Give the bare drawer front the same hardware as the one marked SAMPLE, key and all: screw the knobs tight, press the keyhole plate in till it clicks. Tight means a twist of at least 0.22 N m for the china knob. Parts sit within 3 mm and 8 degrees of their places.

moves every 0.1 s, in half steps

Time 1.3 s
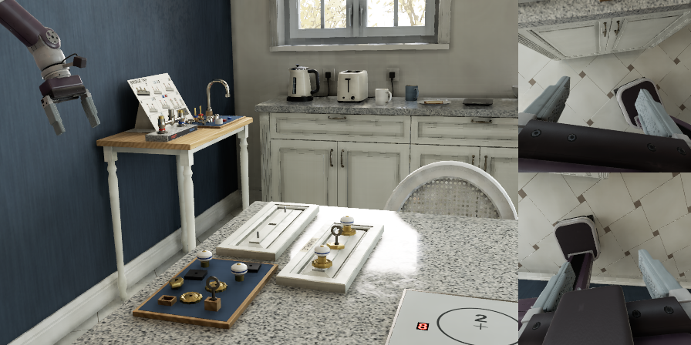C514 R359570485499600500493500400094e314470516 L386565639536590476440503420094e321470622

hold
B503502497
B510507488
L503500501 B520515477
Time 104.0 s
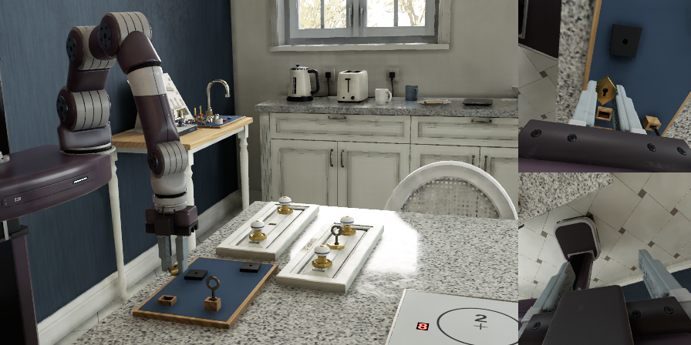C514 R380570488499600500451500413094e353471536 L452626556500600501596500473025e432507582

L500476504500498500500
L502456508500492500500
L509446522500472500500
L522446538500448500500
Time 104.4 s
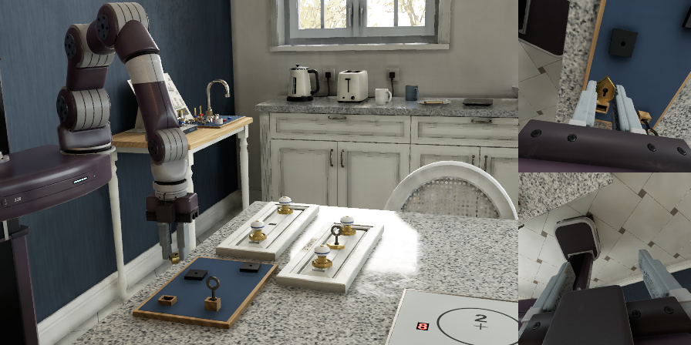C514 R380570488499600500451500413094e352471536 L454618557500600500598500482025e430501586

L530462552500426500500
L535482561500412500500
L537494564502406499500
L537498564502406499500
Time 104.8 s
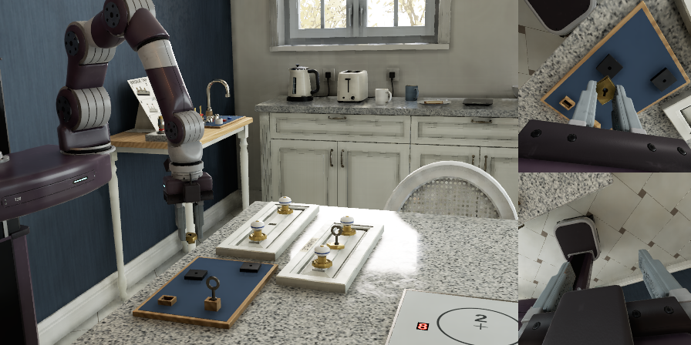C514 R380570488499600500451500413094e353471536 L461613569500600500591500542025e433497595

L537498564502406499500
L536498567502406499500
L536500567502406499500
L533500566500406500500
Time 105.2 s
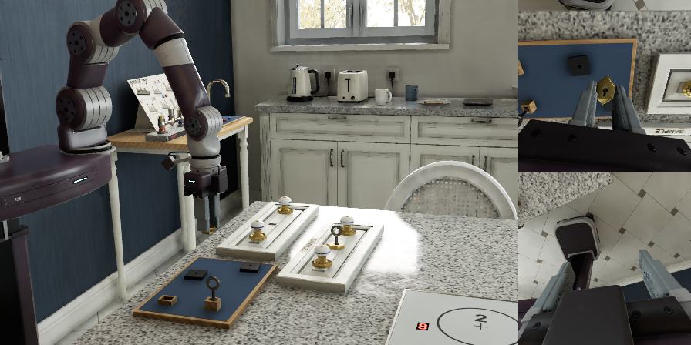C514 R380570488499600500451500413094e353471536 L469613583499600500542500591025e437496602

L533500566502406499500
L531500567502406499500
L531498567501406497500
L532498569501406497500
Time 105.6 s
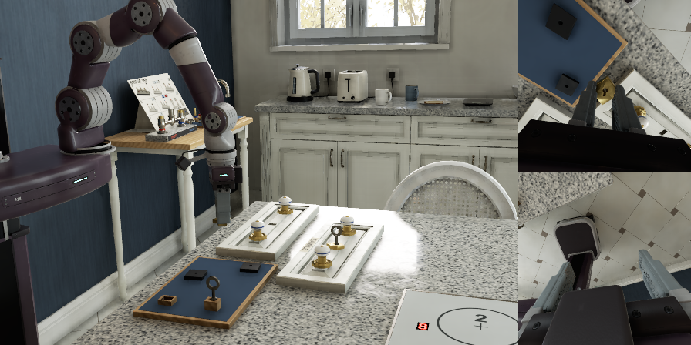C514 R380570488499600500451500413094e353471536 L476613597499600499474500596025e441497611

L532498569502406499500
L532500569502404499500
L531500567502404499500
L531498567502406499500
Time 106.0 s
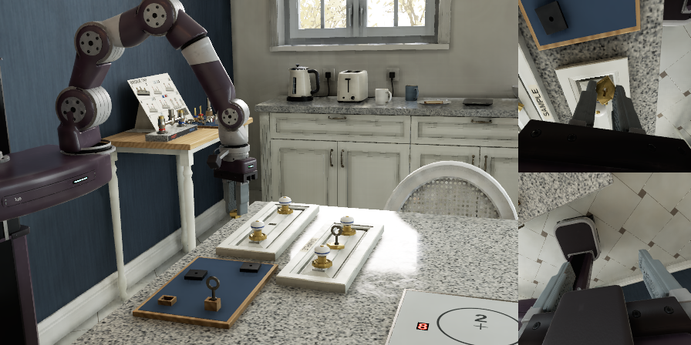C514 R380570489499600500451500413094e353471536 L483613610499600500422500563025e445498619

L530498570502406499500
L532498569502406499500
L534500568502406499500
L535500570502406499500
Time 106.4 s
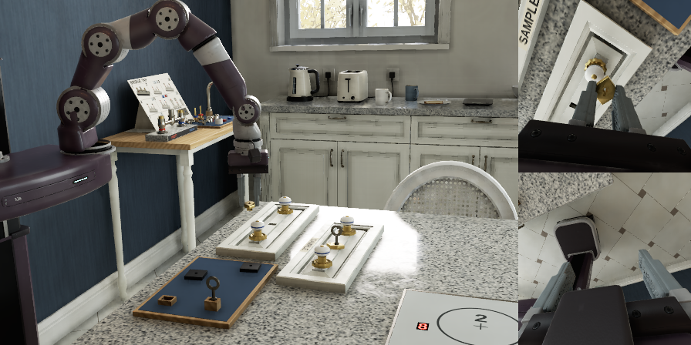C514 R380570489499600500451500413094e353471536 L491613626499600499401499489025e449500627

L535500570502406499500
L535500570504406498500
L535506570504406498500
L534516568504410498500
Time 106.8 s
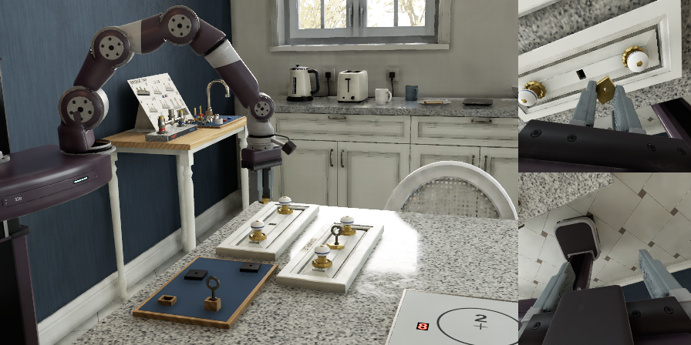C514 R380570489499600500451500413094e353471536 L499614641499600500431499428025e453505636

L528540555502426499500
L520558539501446497500
L511556521501470497500
L504544507
